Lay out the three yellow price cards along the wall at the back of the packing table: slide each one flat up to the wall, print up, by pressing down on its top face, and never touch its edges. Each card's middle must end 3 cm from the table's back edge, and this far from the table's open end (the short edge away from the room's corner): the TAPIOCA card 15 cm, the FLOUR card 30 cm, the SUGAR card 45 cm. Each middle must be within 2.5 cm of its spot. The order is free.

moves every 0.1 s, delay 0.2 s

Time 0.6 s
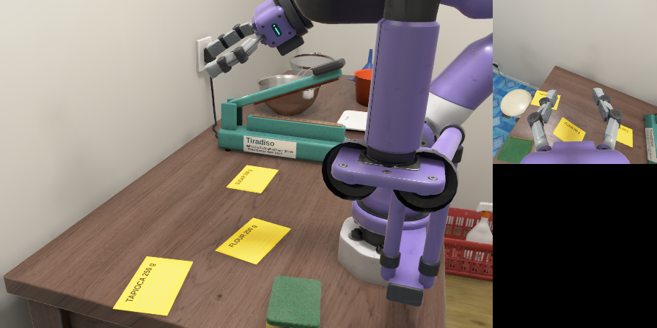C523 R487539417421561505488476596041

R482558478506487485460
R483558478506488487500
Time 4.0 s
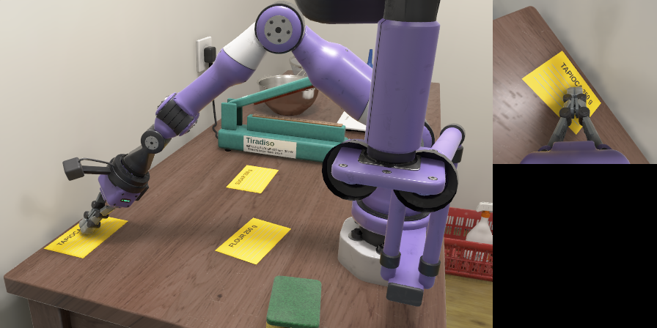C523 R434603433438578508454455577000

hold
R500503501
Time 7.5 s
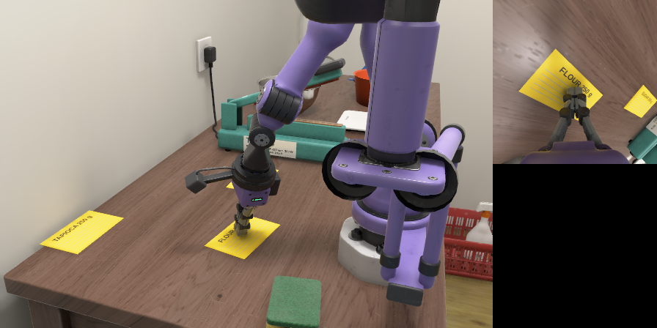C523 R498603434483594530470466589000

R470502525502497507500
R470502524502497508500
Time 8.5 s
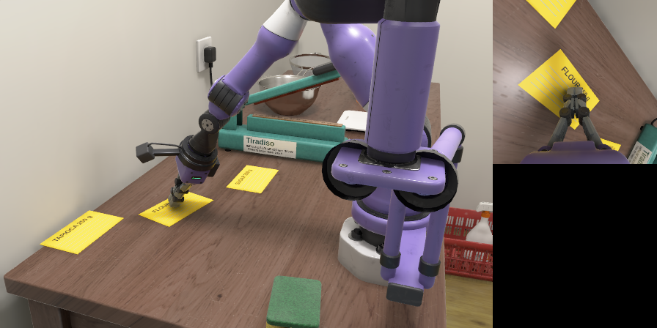C523 R465603459458585532471454584000

R466503516501494507500
R469503513501494507500
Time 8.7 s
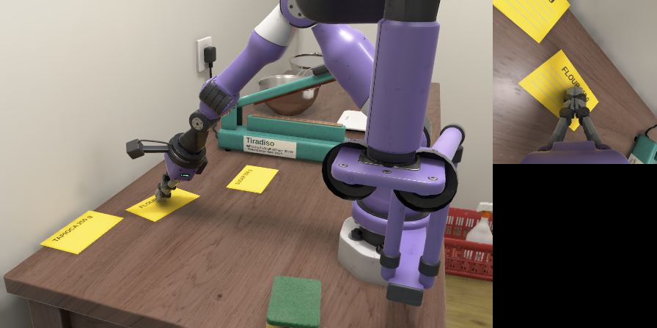C523 R458603463453583531470452583000

R472503511501495507500
R480503507501497505500
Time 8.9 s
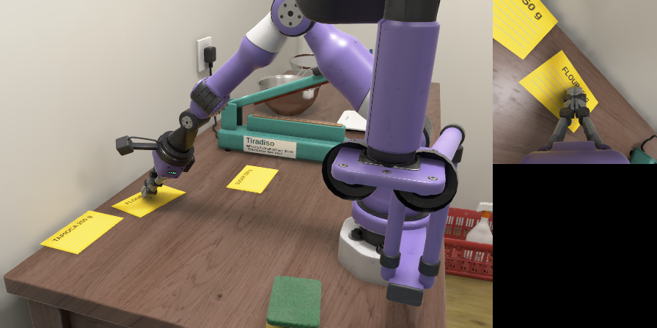C523 R451603466448580530469450581000

R487503504501498503500
hold
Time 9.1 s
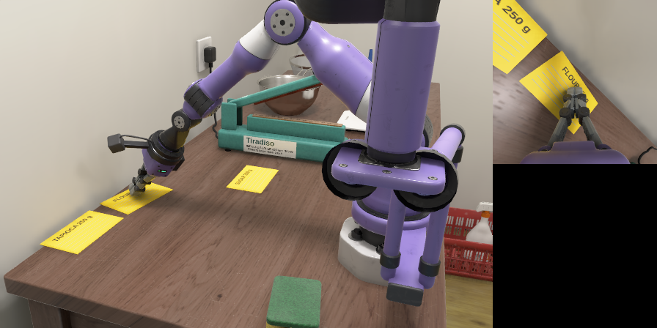C523 R446603468444578528469448580000

R497503500500499501500
hold
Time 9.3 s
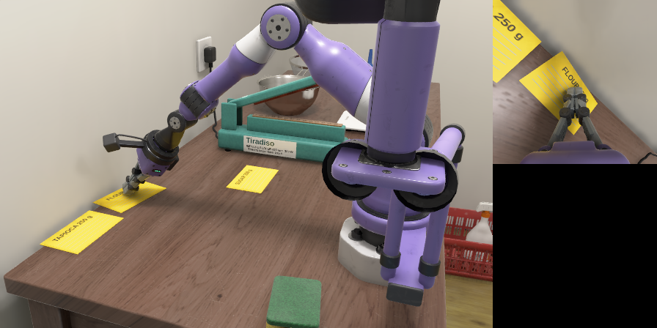C523 R444603469442577528469447579000

hold
R500497500
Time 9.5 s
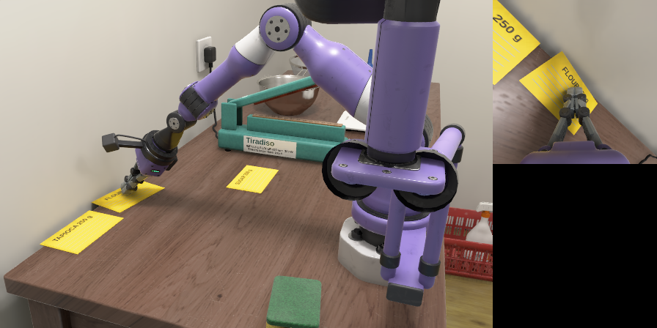C523 R444603469442576528468447579000

R501492500
R505486502499502500500
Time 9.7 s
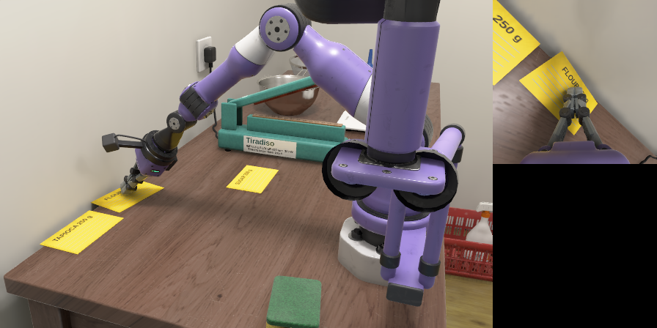C523 R444602469442576528468447579000

R512483505499505500500
R526478510497509500500
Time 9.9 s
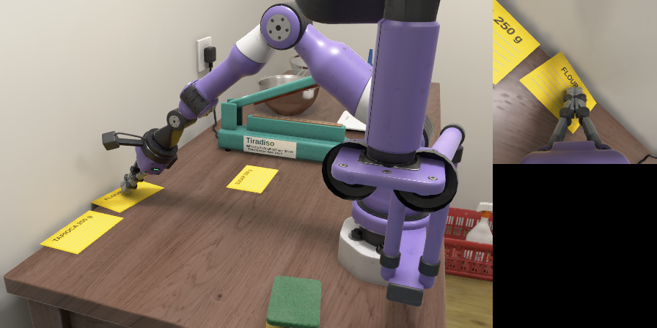C523 R445600469442576528469447579000

R541474514496513499500
R551478518496516497500
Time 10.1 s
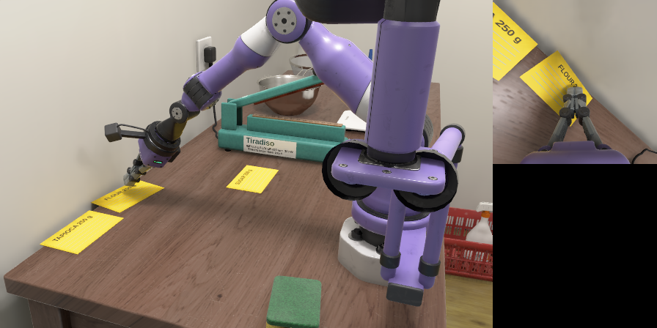C523 R448596471443577530472448581000

R556485521496517496500
R559492522496518496500
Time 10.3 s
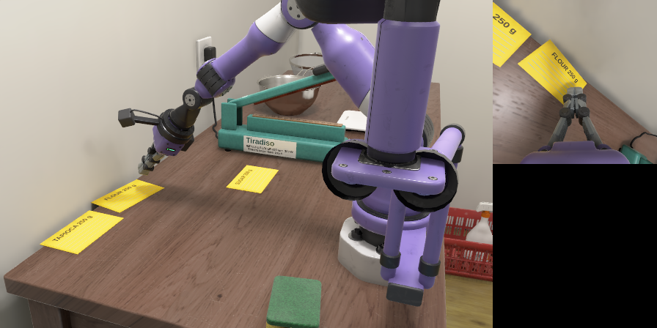C523 R458591474447578533481451585000

R560499522496518496500
R560507522497519496500
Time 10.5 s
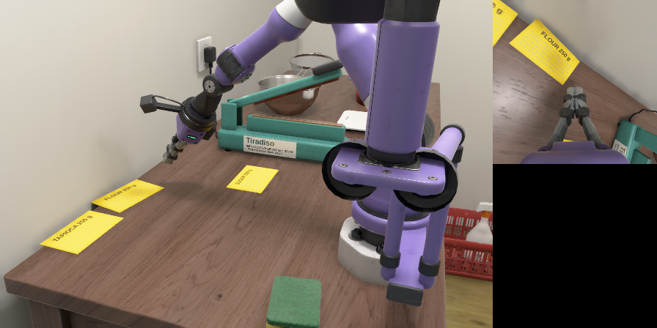C523 R471588479454580537491454588000

R558514520497519496500
R551519517496517496500
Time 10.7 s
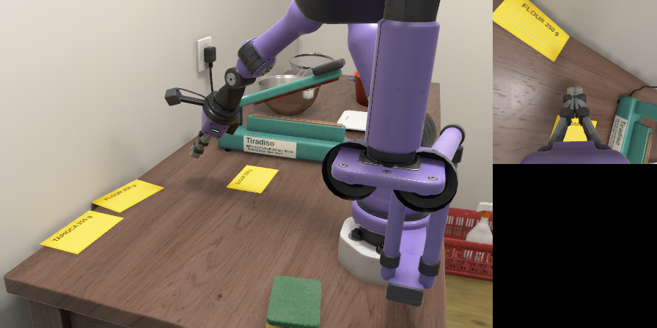C523 R484588483461583540502457590000

R542522514496515497500
R529519509497511498500
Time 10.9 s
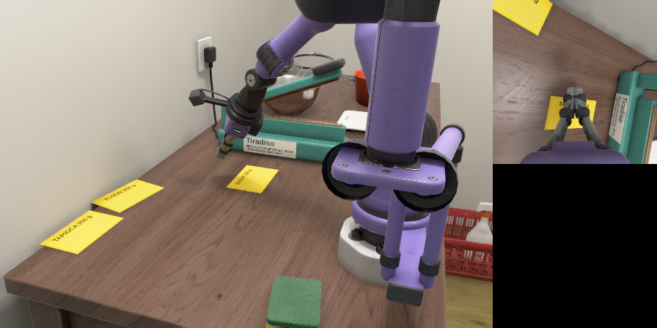C523 R496592487468585543513459590000

R517513504498506499500
R507507502500503499500
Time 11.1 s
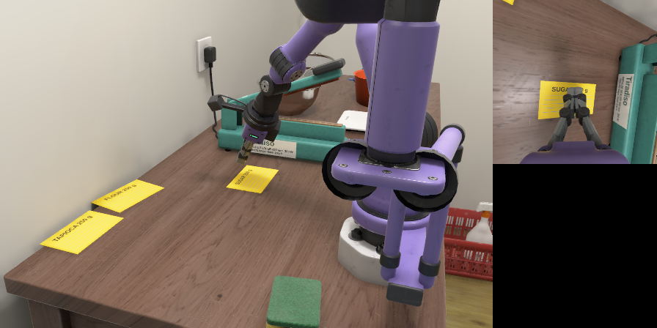C523 R504596490474586543522461590000

R502502501
hold
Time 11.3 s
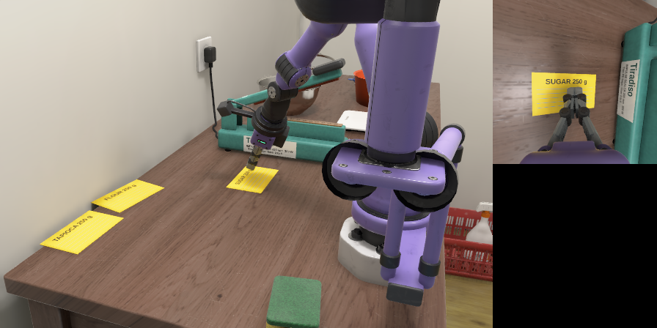C523 R507599491476587543524462589000

hold
R501506499498500499500
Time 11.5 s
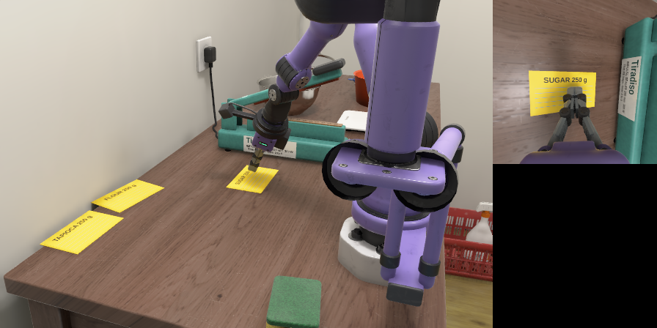C523 R507599491477587544525462589000

R501512498
R501512498499500499500
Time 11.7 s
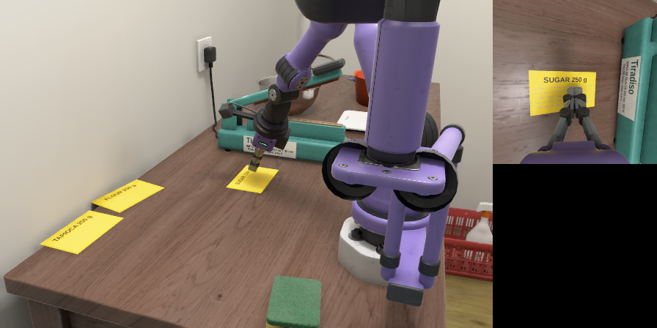C523 R507600491477587543525462589000

R500508499
R496504501500500501500
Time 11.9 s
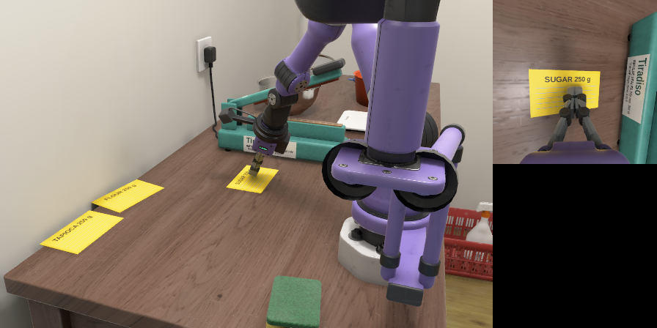C523 R507603490478588542524463590000

R490503503499499502500
R480503505499499504500
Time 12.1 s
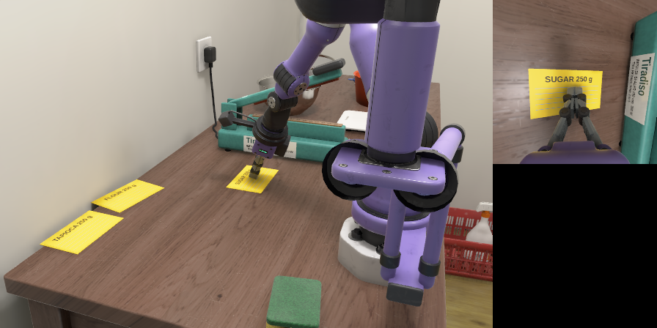C523 R507603490477588542525463590000

R472502507500499505500
R466502508500499506500
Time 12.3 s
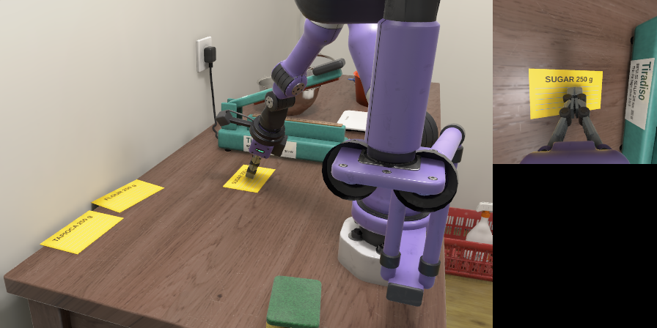C523 R502603492474587542525464590000

R463503509500498507500
R462503509500498507500
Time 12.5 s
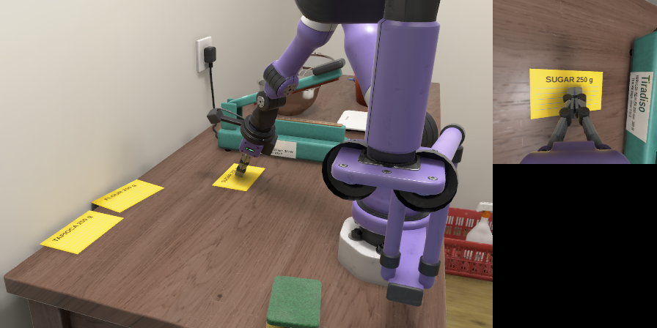C523 R496603493471586542526465590000

R462503509501499507500
R461503509501499507500
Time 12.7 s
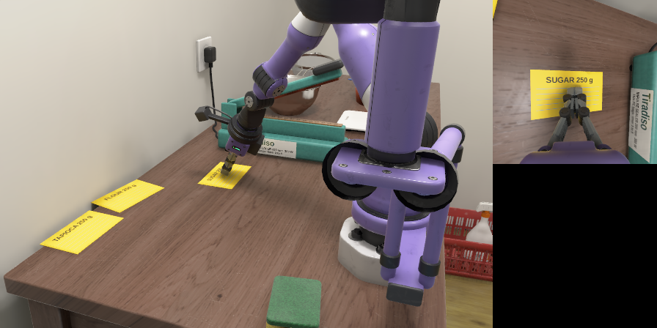C523 R488603496467585541526466590000

R461503509501498507500
R462503509501498507500
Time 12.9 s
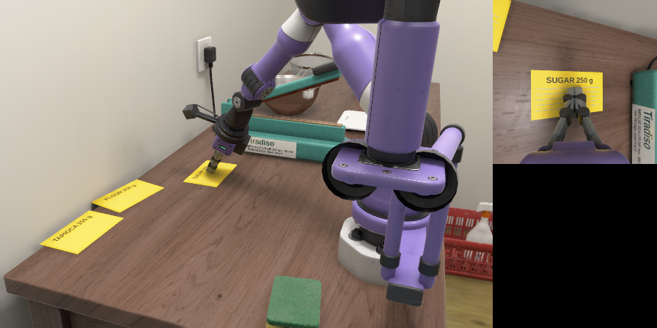C523 R480603498462583542527467590000

R463503509501498506500
R466503508501499506500
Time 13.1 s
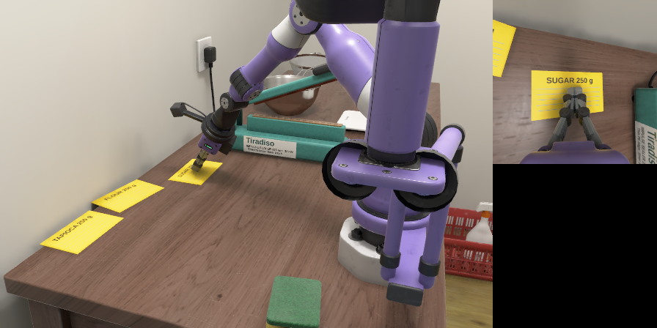C523 R470603500457580542528468591000

R470503507501499506500
R478503505501499504500
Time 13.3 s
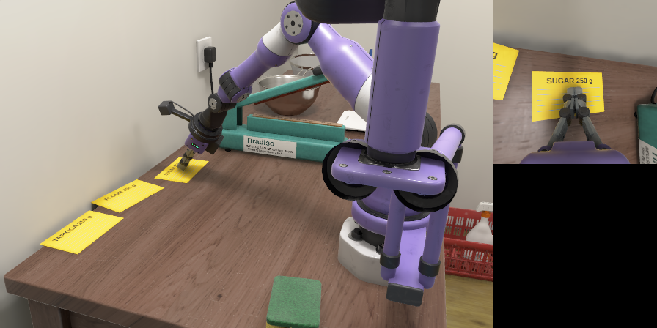C523 R465603502455579542528468590000

R487503502501499502500
R494503501
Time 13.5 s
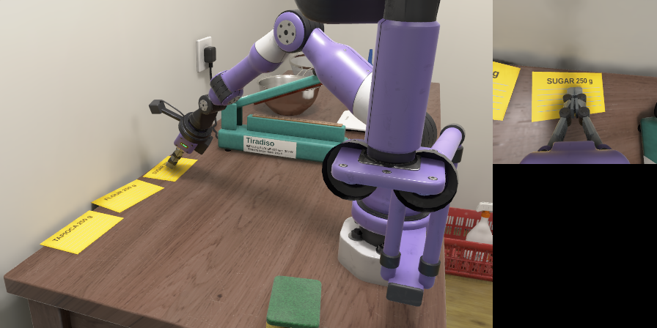C523 R460603503452577542529468590000

R497503500500500501500
hold
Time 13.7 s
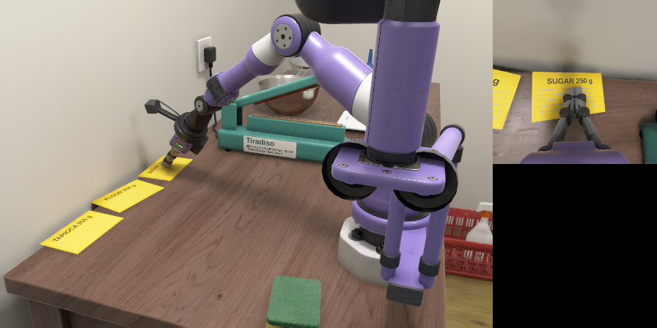C523 R458603503451576543528468590000

hold
R500497500
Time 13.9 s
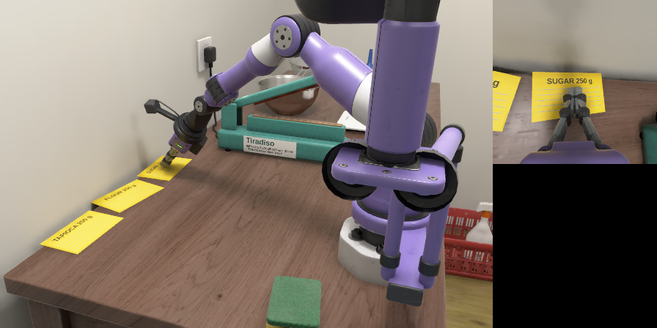C523 R458603503451576543529468590000

R501492500
R503488499
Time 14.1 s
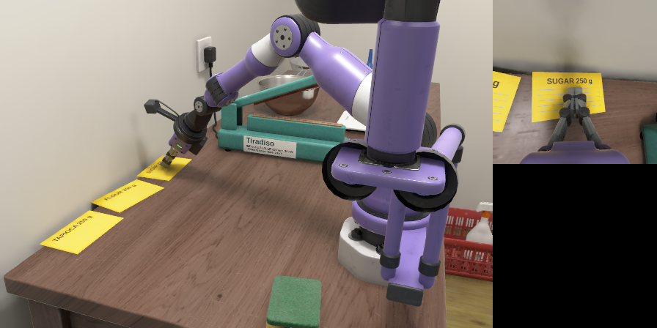C523 R458602503451576543529468590000

R507485497500500499540
R514476495499500498540
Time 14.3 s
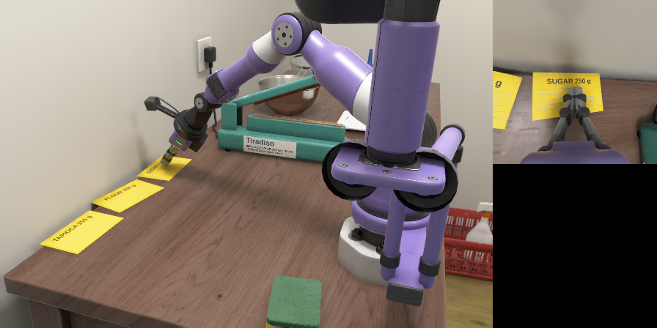C523 R459600503451576543529468590000

R520467493499500498540
R523463492499501498540
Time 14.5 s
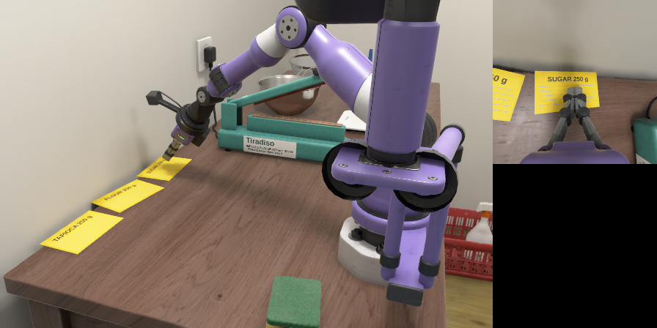C523 R462595502452577542528468590000

R525462492499501498540
R524465492499501498540
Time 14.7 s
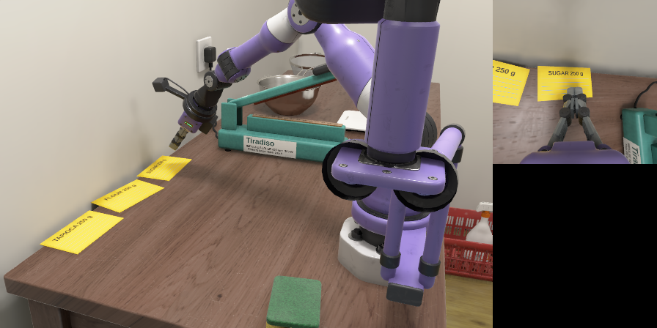C523 R467587500453578542528468590010

R521471493500501499540
R514480494500500499531
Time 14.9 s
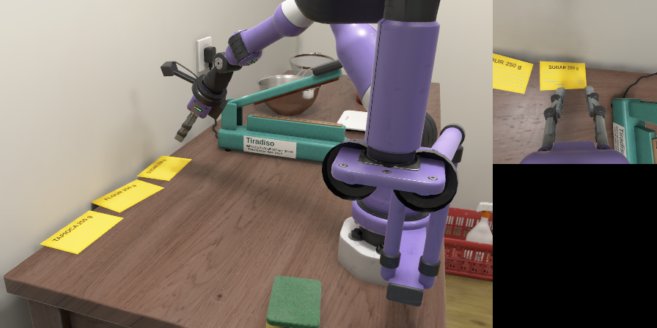C523 R473577498454578542529468590053

R509489496
R505495499
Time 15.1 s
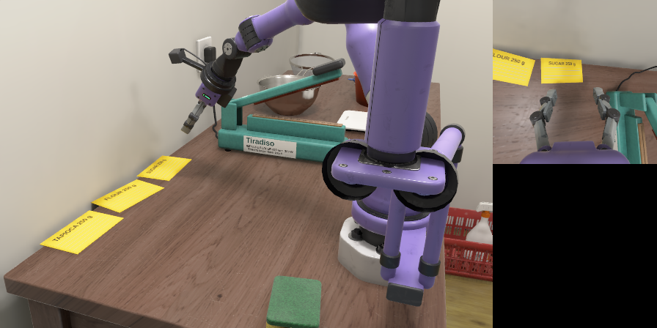C523 R475574497454578542529468590078

hold
hold
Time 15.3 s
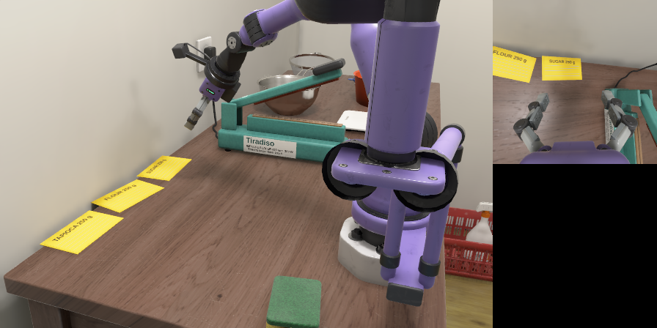C523 R477573496455579542528468590081

hold
hold
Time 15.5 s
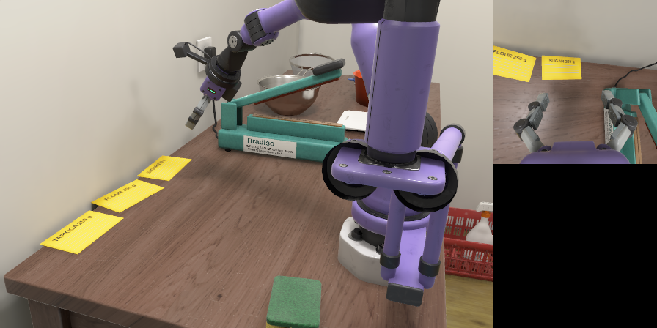C523 R477573496455579542528468590081

hold
hold
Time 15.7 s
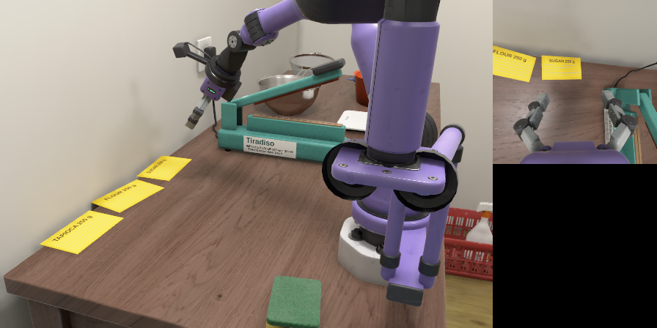C523 R477573496455579542528468590081

hold
hold
